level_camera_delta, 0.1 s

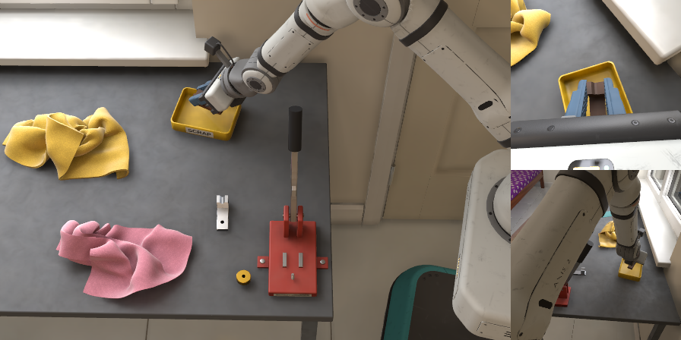R -144 1360 1103, -61 72 33, 47 1 88, 22. Camera 1426, -2 83 56, 100 2 0

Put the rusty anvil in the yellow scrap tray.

R494514501500500500479
